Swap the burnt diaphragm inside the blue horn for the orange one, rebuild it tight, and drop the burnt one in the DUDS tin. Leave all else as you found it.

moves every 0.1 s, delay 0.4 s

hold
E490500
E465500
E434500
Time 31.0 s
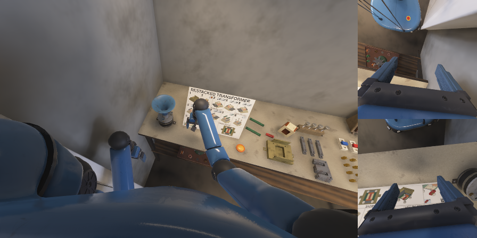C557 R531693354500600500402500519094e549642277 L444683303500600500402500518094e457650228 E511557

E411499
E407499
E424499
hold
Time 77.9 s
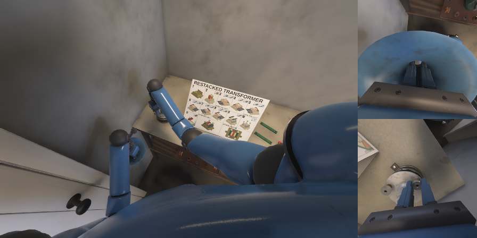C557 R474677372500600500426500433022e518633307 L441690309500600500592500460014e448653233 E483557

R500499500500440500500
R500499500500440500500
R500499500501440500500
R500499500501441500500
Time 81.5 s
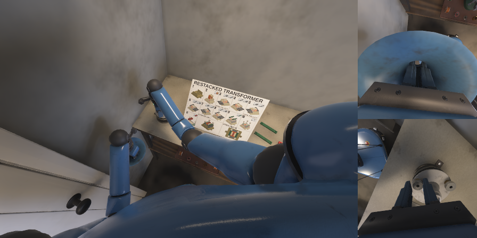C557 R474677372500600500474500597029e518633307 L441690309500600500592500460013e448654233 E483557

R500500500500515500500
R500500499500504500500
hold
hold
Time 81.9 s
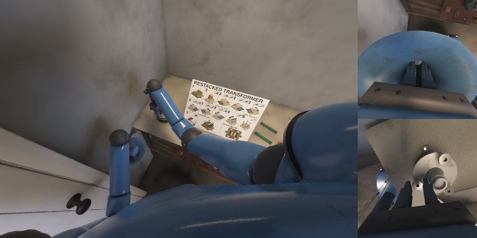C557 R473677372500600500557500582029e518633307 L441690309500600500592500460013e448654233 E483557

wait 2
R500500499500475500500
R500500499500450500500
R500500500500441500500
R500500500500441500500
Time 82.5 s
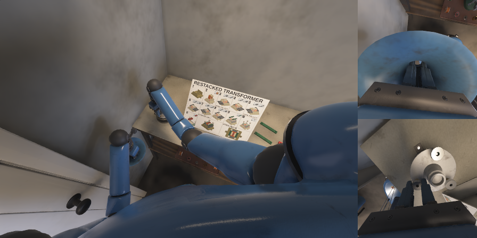C557 R474677372500600500568500573022e518633307 L441690309500600500592500460013e448654233 E483557

R500500500500441500500
R500500500500440500500
R500500500500440500500
R500500500500441500500
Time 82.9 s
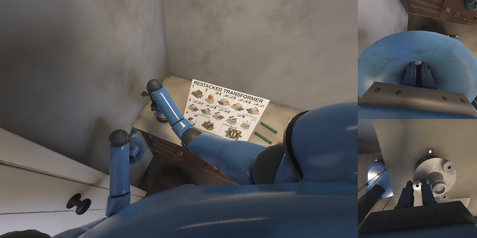C557 R474677372500600500516500599022e518633307 L441690309500600500592500460013e448654233 E483557

R500500500500441500500
R500500500500440500500
R500500500500440500500
R500500500500441500500
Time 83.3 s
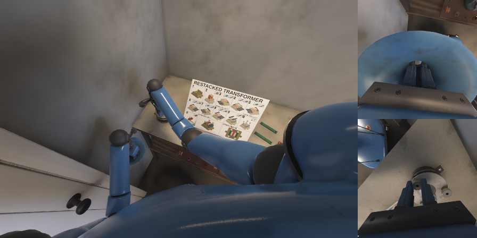C557 R474677372500600500432500574022e518633308 L441690309500600500592500460013e448654233 E483557

R500500500500441500500
R500500500500440500500
R500500500500440500500
R500500500501441500500
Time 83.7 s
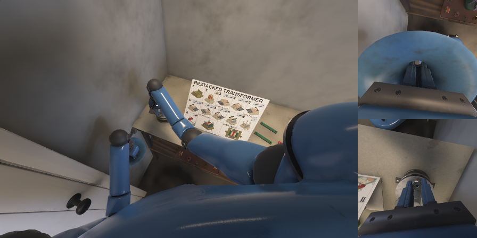C557 R474677372500600500400500493022e518633308 L441690309500600500592500460013e448654233 E483557

R500500500501441500500
R500500500500440500500
R500500500500440500500
R500500500500441500500
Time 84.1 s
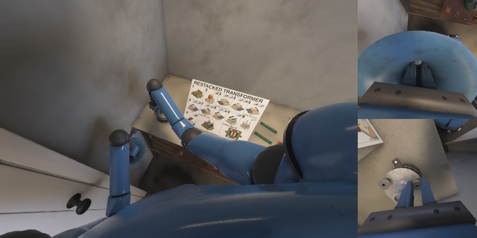C557 R474677372500600500453500412022e518633308 L441690309500600500592500460013e448654233 E483557

R500500500500441500500
R500500500500440500500
R500500499500440500500
R500500499500440500510
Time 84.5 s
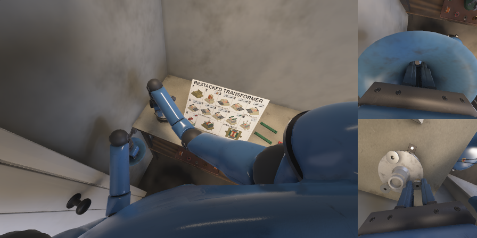C557 R474677372500600500529500404022e518633308 L441690309500600500592500460013e448654233 E483557

R500500499500441500507
R500500499500445500500
R499500499500465500500
R499499500500492500500
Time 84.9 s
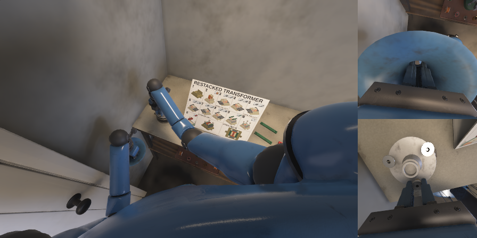C557 R474677372500600500593500463022e518633308 L441690309500600500592500460013e448654233 E483557

R500499500500523500500
R501500499500547500500
R501500499500557500500
R500499500500559500500
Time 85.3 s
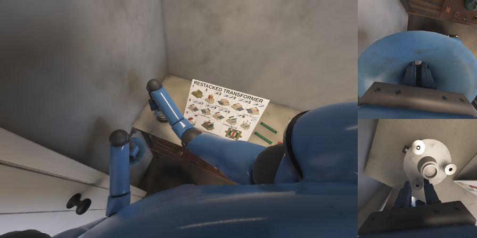C557 R473677372500600500593500536029e518633307 L441690309500600500592500460013e448654233 E483557

R500499500500559500500
R500500500500559500500
R500500500500559500500
R500500500500559500500
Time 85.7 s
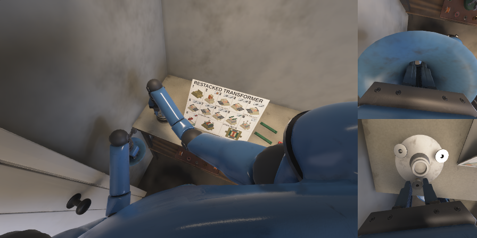C557 R474677372500600500598500480029e518633307 L441690309500600500592500460013e448654233 E483557

R500499500500560500500
R501499499500560500500
R500500499500559500500
R500500500500559500500
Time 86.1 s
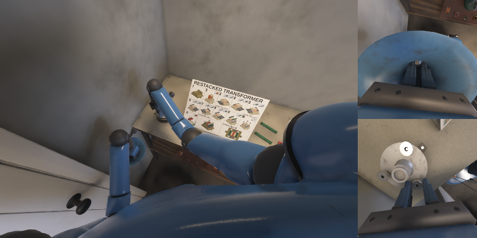C557 R474677372500600500546500411029e518633307 L441690309500600500592500460013e448654233 E483557

R500499500500559500500
R500499500500559500500
R500500500500559500500
R500500500500559500500
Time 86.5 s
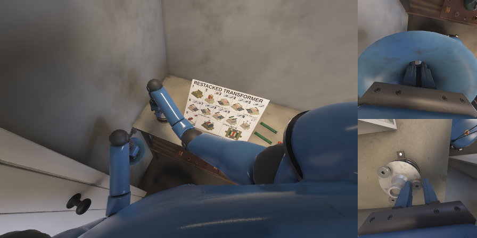C557 R474677372500600500459500409029e518633307 L441690309500600500592500460013e448654233 E483557

R500500499500559500500
R500499499500559500500
R500499500500559500500
R500500500500559500500
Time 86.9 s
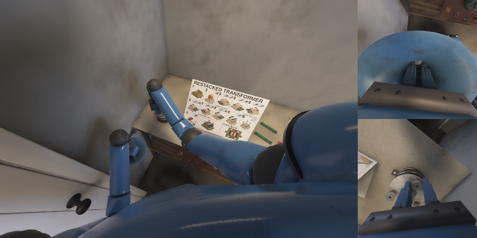C557 R474677372500600500403500475029e518633307 L441690309500600500592500460013e448654233 E483557

R501500500500559501500
R501500500500560501500
R500499500500559500500
R500499500500559500500
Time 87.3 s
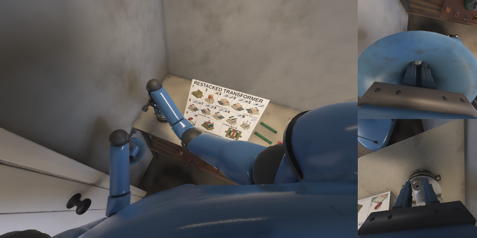C557 R473677372500600500420500559029e518633307 L441690309500600500592500460013e448654233 E483557

R500500499500559500500
R500500499500555500471
R500499500500536500500
R500499500500515500500
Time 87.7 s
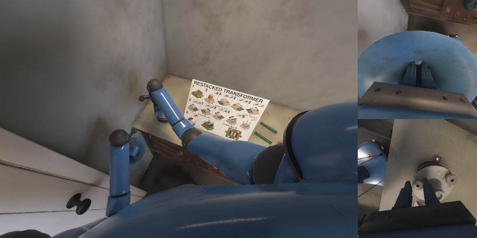C557 R474677372500600500496500600029e518633307 L441690309500600500592500460013e448654233 E483557

R500500500500504500500
hold
hold
hold
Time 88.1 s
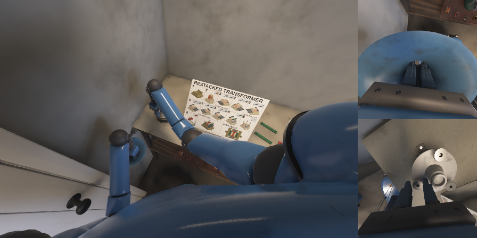C557 R474677372500600500565500576025e518633307 L441690309500600500592500460013e448654233 E483557

hold
R499500500500475500500
R500500500500450500500
R500500500500441500500
R499500500500440500500
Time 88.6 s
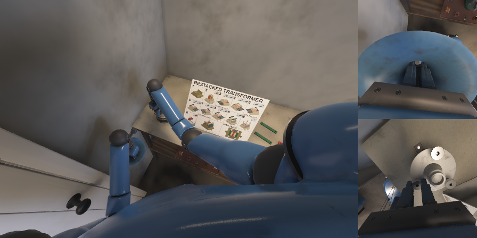C557 R474677372500600500568500573022e518633307 L441690309500600500592500460013e448654233 E483557

R499500500500441500500
R499500499500441500500
R499500499500440500500
R499500499500440500500
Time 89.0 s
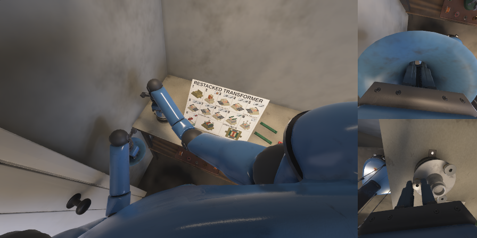C557 R474677372500600500504500600022e518633307 L441690309500600500592500460013e448654233 E483557

R500500499500441500500
R500500499500441500500
R500500499500440500500
R500500499500440500500
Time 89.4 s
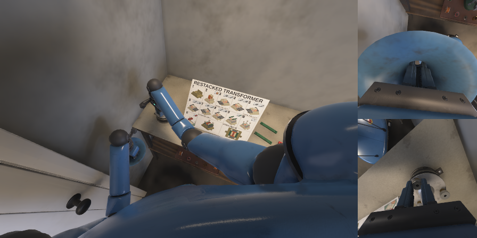C557 R474677372500600500425500566022e518633307 L441690309500600500592500460013e448654233 E483557

R500500499500441500500
R500500499500441500500
R500500499500440500500
R500500499500440500500
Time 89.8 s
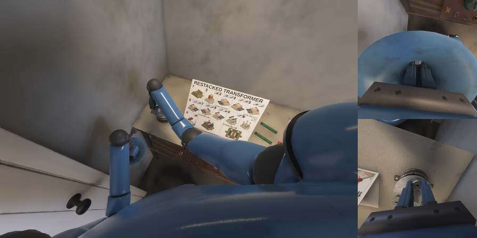C557 R474677372500600500402500482022e518633308 L441690309500600500592500460013e448654233 E483557

R501500499500440500500
R501500499500441500500
R501500499500441500500
R501500500500440500500
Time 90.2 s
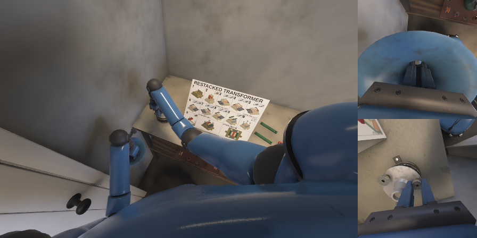C557 R474677372500600500453500412022e518633308 L441690309500600500592500460013e448654233 E483557

R501500500500440500500
R501500500500441500500
R501500500500441500500
R500500500500440500510
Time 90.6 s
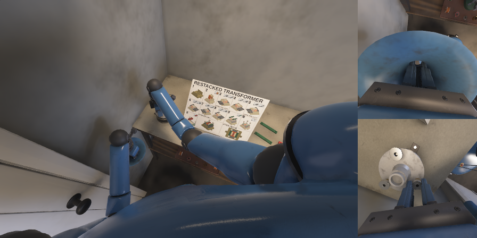C557 R474677372500600500540500408022e518633307 L441690309500600500592500460013e448654233 E483557

R500500500500441500507
R500500500500445500500
R499500500500465500500
R499500500500491500500
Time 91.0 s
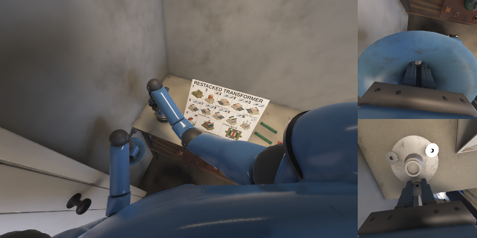C557 R474677372500600500597500474022e518633307 L441690309500600500592500460013e448654233 E483557

R500499499500523500500
R501499499500547500500
R501499499500557500500
R500500500500559500500
